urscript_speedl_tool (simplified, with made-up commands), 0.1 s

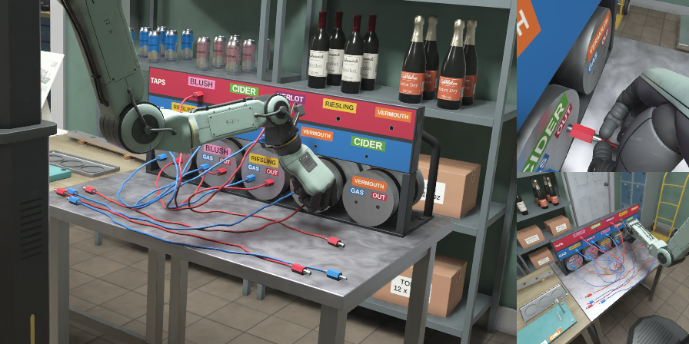R 160 511 1689, 2 85 53, 80 31 -52, 0, tips 23 43 129, 25 67 131, 8 52 89, -13 48 80. Base. Camera 558, 2 25 97, 100 -7 0

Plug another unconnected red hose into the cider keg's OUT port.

speedl(in_tool([0.036, -0.005, 0.009, 0.00, 0.00, 0.00]), a=5)
rq_move(254)
set_thumb([0.000, 0.000, 0.000])
set_index([0.000, 0.000, 0.000])
set_middle([0.000, 0.000, 0.000])
set_ring([0.000, 0.000, 0.000])
set_base([0.000, 0.000, 0.00])
